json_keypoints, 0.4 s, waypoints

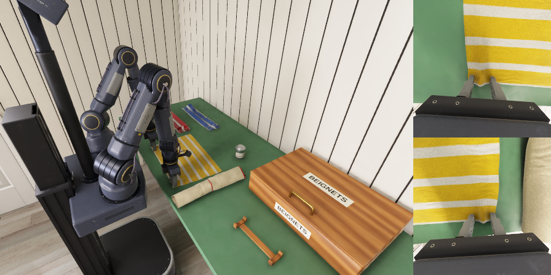R 297 -127 14, 0 0 -100, -6 -100 0, 36. L 319 201 13, 0 0 -100, -6 -100 0, 36. Base. Camera 14 -899 794, 44 71 -55, 85 -53 -1
{"right": {"points": [296.6, -127.2, 134.0, 298.5, -99.2, 14.0, 294.9, -155.3, 14.1]}, "left": {"points": [318.3, 200.8, 133.5, 316.8, 172.9, 13.5, 320.3, 228.6, 13.5]}, "base": [0.0, 0.0, 0.000]}

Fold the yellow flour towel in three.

{"right": {"points": [296.7, -122.8, 130.0, 298.7, -98.8, 10.0, 295.5, -146.8, 10.0]}, "left": {"points": [318.5, 196.5, 129.5, 316.7, 172.5, 9.5, 319.6, 220.2, 9.4]}, "base": [0.4, 0.1, 0.000]}
